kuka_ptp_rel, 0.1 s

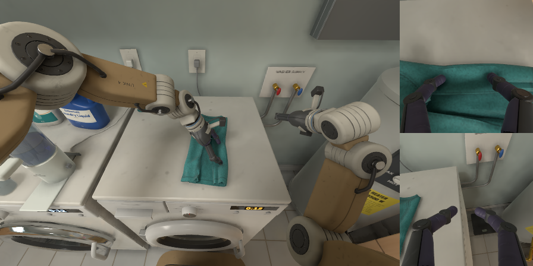R joints 28 -9 14 122 -42 -96 124, 529 -273 123, 78 -3 -63, -12 -99 -10, 30, tips 0 -24 146, 0 23 147. L joints 107 -4 -138 72 -10 28 -170, 464 -46 17, 1 -52 -85, -100 -3 0, 74, tips 0 45 146, 0 -45 146. Torso joints 458. Base. Head 3 46. Camera 106 3 478, 69 4 -72, 5 -100 0

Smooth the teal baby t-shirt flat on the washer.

R: GRIP(30.1)
L: PTP_REL {A1 0.51, A2 0.75, A3 0.44, A4 2.17, A5 -0.71, A6 -2.51, A7 1.75}
L: GRIP(73.2)
